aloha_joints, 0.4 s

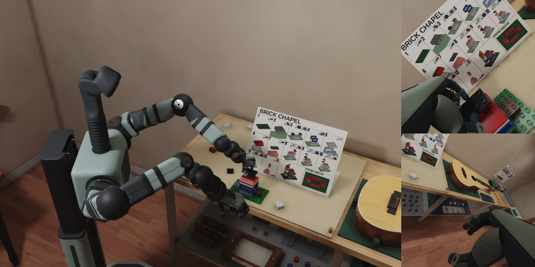R joints 157 45 45 103 62 -17 -40, 513 -271 333, -1 0 -100, 100 8 -1, 45, tips 12 10 104, 19 68 105, 5 68 105, -8 34 55. L joints 119 2 38 76 64 -5 40, 624 172 127, 15 -10 -98, -54 -84 0, 17, tips 14 -19 91, 14 -58 91, 5 -38 53, -8 -36 47. Torso joints 699. Base. Camera 427 -1229 1335, -1 81 -58, 100 -1 -2
[2.078, 0.042, 0.665, 1.328, 1.114, -0.084, 0.697, 0.21, 0.014, -0.019, 0.091, 0.014, -0.058, 0.091, 0.005, -0.038, 0.053, -0.008, -0.036, 0.047, 2.737, 0.784, 0.791, 1.790, 1.075, -0.300, -0.706, 0.56, 0.012, 0.010, 0.104, 0.019, 0.068, 0.105, 0.005, 0.068, 0.105, -0.008, 0.034, 0.055, 0.699, 0.000, 0.000, 0.000]

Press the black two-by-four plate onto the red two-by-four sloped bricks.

[2.064, 0.040, 0.660, 1.325, 1.107, -0.077, 0.701, 0.02, 0.014, -0.026, 0.088, 0.015, -0.050, 0.088, 0.005, -0.038, 0.053, -0.008, -0.036, 0.047, 2.738, 0.785, 0.791, 1.791, 1.075, -0.300, -0.706, 0.56, 0.012, 0.010, 0.104, 0.019, 0.069, 0.105, 0.005, 0.069, 0.105, -0.008, 0.033, 0.054, 0.699, 0.000, 0.000, 0.000]
